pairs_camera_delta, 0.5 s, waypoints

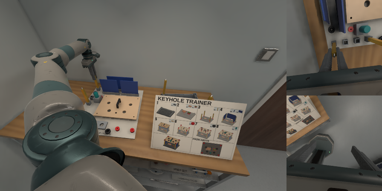R 464 149 159, 0 75 66, 68 49 -55, 128. L -399 -147 918, -1 75 66, -11 65 -75, 15. Base. Head 47 41. Camera 633, 0 -75 -66

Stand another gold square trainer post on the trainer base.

R: position x=+0 y=+0 z=+0 rotation rx=+0.1 ry=+0.0 rz=+0.0 | L: position x=+1 y=-46 z=-54 rotation rx=+0.0 ry=+0.0 rz=+0.0 grip=-15 | base forward=+0 left=+0 turn_left=+0.0
